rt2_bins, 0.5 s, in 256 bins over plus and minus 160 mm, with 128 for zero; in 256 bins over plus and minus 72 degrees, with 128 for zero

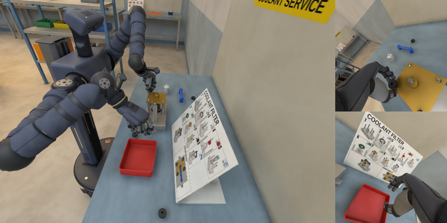R 426 -338 1044, 0 0 -100, 100 -6 0, 40, tips 15 19 124, 24 75 125, 6 74 125, -10 40 66, -21 39 60. L 382 35 1006, 1 0 -100, -28 -96 0, 22, tips 14 -29 124, 24 -65 126, 6 -66 123, -10 -42 56, -22 -42 51. Base. Camera 571 -768 1497, -7 78 -62, 99 14 6

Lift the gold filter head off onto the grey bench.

0 128 128 128 128 128 128 148 128 128 128 128 128 128 128 128 128 128 128 128 128 128 128 128 128 137 128 128 182 235 128 128 128 128 128 128 128 128 128 129 127 128 128 128 128 128 128 128
